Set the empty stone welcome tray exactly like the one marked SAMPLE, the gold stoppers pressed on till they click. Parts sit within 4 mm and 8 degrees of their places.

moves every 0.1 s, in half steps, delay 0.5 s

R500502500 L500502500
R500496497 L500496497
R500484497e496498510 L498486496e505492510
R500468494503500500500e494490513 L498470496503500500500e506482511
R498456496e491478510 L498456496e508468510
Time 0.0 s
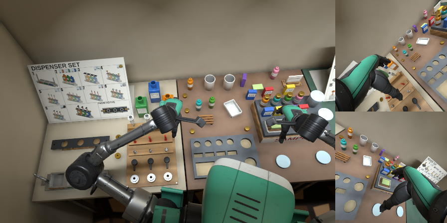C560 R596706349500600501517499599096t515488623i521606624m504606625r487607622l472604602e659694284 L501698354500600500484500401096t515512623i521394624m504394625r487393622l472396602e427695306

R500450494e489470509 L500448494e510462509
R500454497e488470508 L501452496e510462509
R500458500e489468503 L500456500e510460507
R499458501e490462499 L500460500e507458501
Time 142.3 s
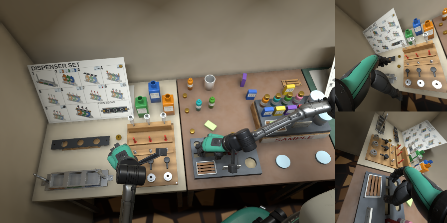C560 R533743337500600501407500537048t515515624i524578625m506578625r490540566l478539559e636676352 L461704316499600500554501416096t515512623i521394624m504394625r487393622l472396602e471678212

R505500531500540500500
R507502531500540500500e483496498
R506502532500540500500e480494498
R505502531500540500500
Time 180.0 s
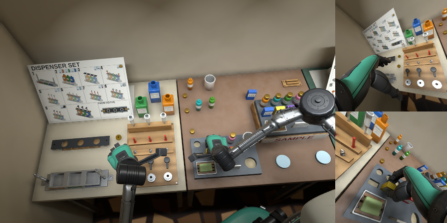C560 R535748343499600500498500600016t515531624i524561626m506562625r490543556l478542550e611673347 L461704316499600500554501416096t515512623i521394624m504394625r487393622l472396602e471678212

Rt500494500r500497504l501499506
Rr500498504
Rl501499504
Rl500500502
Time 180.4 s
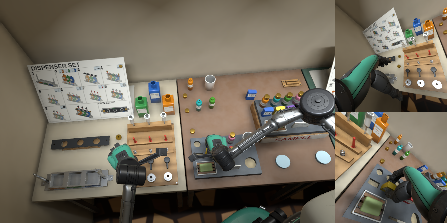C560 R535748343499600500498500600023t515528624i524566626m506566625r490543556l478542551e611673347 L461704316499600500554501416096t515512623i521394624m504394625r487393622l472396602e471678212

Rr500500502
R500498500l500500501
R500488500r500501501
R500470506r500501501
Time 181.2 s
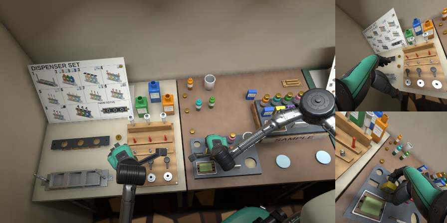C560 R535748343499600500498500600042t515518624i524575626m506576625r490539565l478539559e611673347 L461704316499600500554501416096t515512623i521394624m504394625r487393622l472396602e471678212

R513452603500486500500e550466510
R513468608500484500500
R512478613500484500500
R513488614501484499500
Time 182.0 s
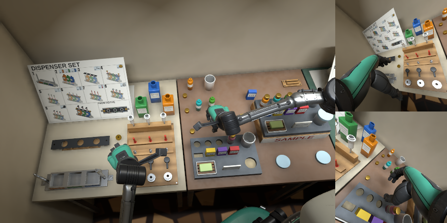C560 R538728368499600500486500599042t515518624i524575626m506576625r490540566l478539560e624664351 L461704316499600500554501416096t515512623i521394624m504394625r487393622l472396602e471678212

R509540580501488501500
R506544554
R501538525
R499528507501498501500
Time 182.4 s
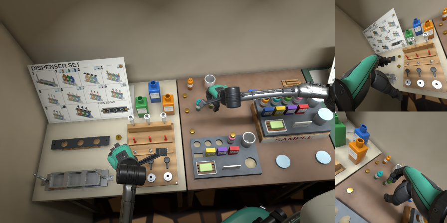C560 R540727391500600500475500597042t515518624i524575626m506576625r490540566l478539560e630665352 L461704316499600500554501416096t515512623i521394624m504394625r487393622l472396602e471678212

R500518500
R501510499
hold
hold
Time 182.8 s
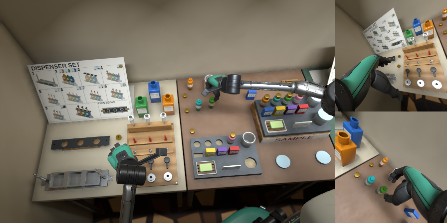C560 R542733406500600500469500595042t515518624i524575626m506576625r490540566l478539560e629669352 L461704316499600500554501416096t515512623i521394624m504394625r487393622l472396602e471678212

R500504500
hold
hold
hold
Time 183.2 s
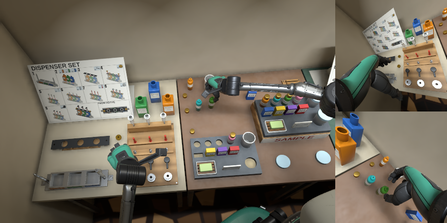C560 R542736406500600501468499595042t515518624i524575626m506576625r490540566l478539560e628671352 L461704316499600500554501416096t515512623i521394624m504394625r487393622l472396602e471678212

R501518499i500498500
R503534500501502499500t500505500i500496500m500498500r500500499l500500499
R503544500t500502500i500497500r500500501l501500500
R500538500t500503500i500498500r499500500
R500532497t500507499i499496499m500496499r500500499l500500499
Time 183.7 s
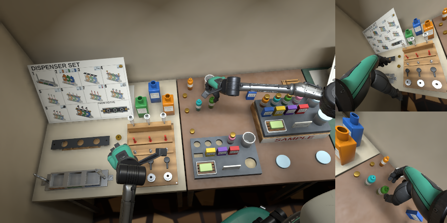C560 R542737406500600501468499595042t515518624i524575626m506576625r490540566l478539560e628671352 L461704316499600500554501416096t515512623i521394624m504394625r487393622l472396602e471678212

R501524499t500501500i500499500m500499500r500501500l499500500
R500518500i500501500m500499500r500500501l500500501
R500514500r500500501l501500501
Rl501500500
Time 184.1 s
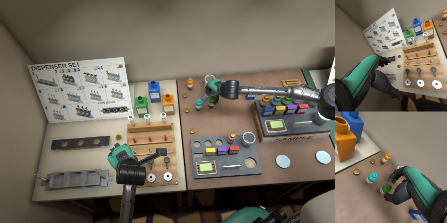C560 R543743406500600501469499595037t515521624i524572626m506574625r490540566l479539559e628674352 L461704316499600500554501416096t515512623i521394624m504394625r487393622l472396602e471678212

hold
hold
Rt500503500i500497500m500498500
Rt500505500i500494500m500496500
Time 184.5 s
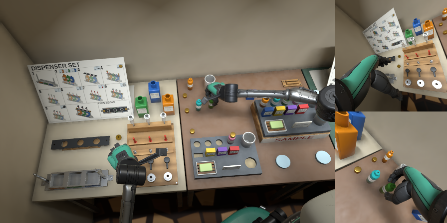C560 R542747406500600501469499595034t515523624i524571626m506572625r490540566l478539560e627676351 L461704316499600500554501416096t515512623i521394624m504394625r487393622l472396602e471678212

hold
Rt500504500i500494500m500496500
Rt500504500i500496500m500496500
Rt500504500i500497500m500496500
Rt500501500m499500500
Rt500506498i499496499m500498499r500500498l500500499
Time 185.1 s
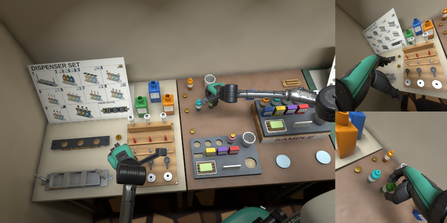C560 R543748406500600501469499595031t515524624i524569626m506570625r490540566l479539560e627677351 L461704316499600500554501416096t515512623i521394624m504394625r487393622l472396602e471678212

Rt501511497i499494498m500496498r500500497l500500497
Rr500500497l501500497
Rt501508498r500500497
Rr500500497l501501497
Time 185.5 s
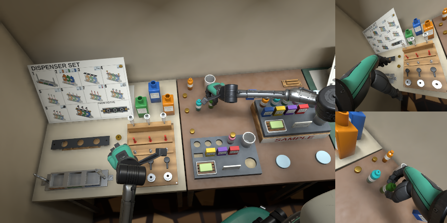C560 R543747406500600501469499595023t515527625i524564626m506567625r490540566l479539560e627677351 L461704316499600500554501416096t515512623i521394624m504394625r487393622l472396602e471678212

Rm500496499r500500497
Rr500500497l500500498
R500500500r500500497l500500498
R501492499e501484501
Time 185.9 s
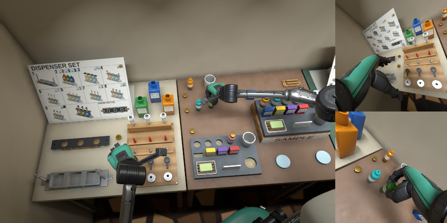C560 R543748406500600501469499595021t515529624i524563625m506566625r490540563l479539557e627677351 L461704316499600500554501416096t515512623i521394624m504394625r487393622l472396602e471678212

R500478494500498500500
R500464476499492499500r500501498l500501498
R503454452494484497500
R506454422493476496500
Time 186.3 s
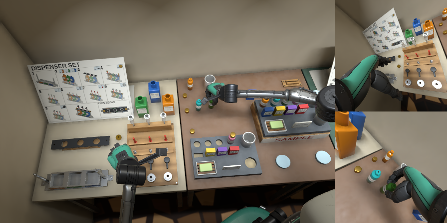C560 R543748406500600501469499595021t515528624i524563625m506566625r490540560l479540554e627677351 L461704316499600500554501416096t515512623i521394624m504394625r487393622l472396602e471678212

R506460401493470496500t500510498m500495499r499501499l500501499
R505474386491464495500t501511497m500495498e543472501
R506482382490462493500t501513497i499494499m500494498r499502499e535476500
R506492382490464493500e525482499
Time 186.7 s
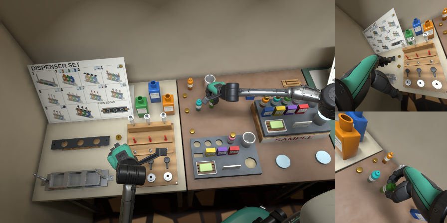C560 R543742403501600501465500594021t515528624i524563625m506566625r490540557l479540552e628674352 L460704316499600500554501416096t515512623i521394624m504394625r487393622l472396602e471678212

R504500385491464495500t501512497i499494498e520490499
R504512399491468495500e511496499
R506520419493474496500e506502500
R503522449496484496500
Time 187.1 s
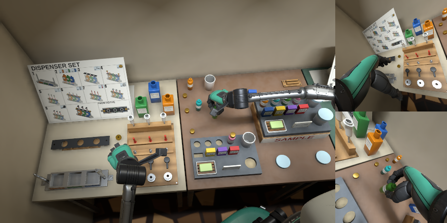C560 R544735383504600496446505584021t515529624i524563625m506566625r490541556l478542551e637668352 L461704316499600500554501416096t515512623i521394624m504394625r487393622l472396602e471678212

R501524474t501508498i499496499m500496499
R500520492
R499514499
R500506500499500501500
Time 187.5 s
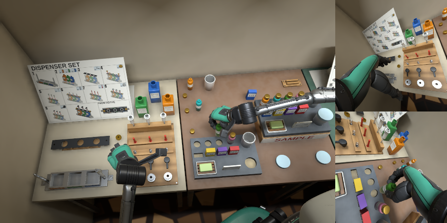C560 R545736362509599493429512569020t515529624i524563625m506566625r490543556l478542551e641667352 L461704316499600500554501416096t515512623i521394624m504394625r487393622l472396602e471678212

R501504501
hold
hold
hold
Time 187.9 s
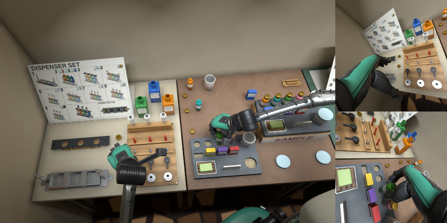C560 R545739357511599492426513566021t515529624i524563625m506566625r490543556l478542551e641668352 L461704316499600500554501416096t515512623i521394624m504394625r487393622l472396602e471678212

hold
R503504500501500499500
R504506501
R503510500501500499500
R501512499
R500512500
R499510501
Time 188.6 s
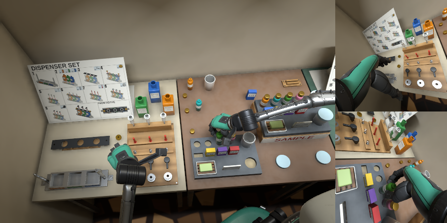C560 R545740357510599492426513566021t515529624i524563625m506566625r490543556l478542551e641668352 L460704316499600500554501416096t515512623i521394624m504394625r487393622l472396602e471678212

hold
R497504503
R496502504
R496502502501500501500
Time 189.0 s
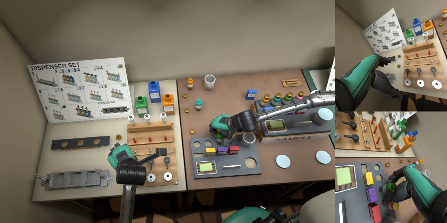C560 R545741357511599492426514566021t515529624i524563625m506566625r490543556l478542551e641669352 L461704316499600500554501416096t515512623i521394624m504394625r487393622l472396602e471678212

R500504497504500504500
R504508496506500505500
R507510495506500508500
R508510494508500510500
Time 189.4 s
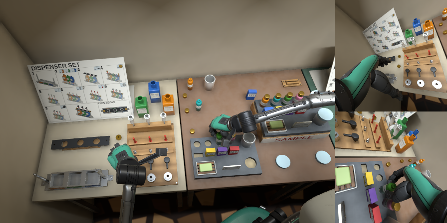C560 R545743357511599492426514566021t515529624i524563625m506566625r490543556l478542551e640669352 L461704316499600500554501416096t515512623i521394624m504394625r487393622l472396602e471678212

R508512494508500510500
R508512494508500510500
R505512494506500508500t500508498i500496499m500495498
R504508496506500505500
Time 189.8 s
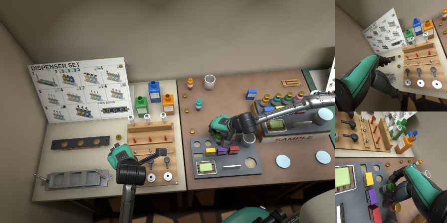C560 R545743357509599495426511566021t515529624i524563625m506566625r490543556l478542551e641670352 L460704316499600500554501416096t515512623i521394624m504394625r487393622l472396602e471678212

R501506499e503492500
R501504499500500500500
hold
hold
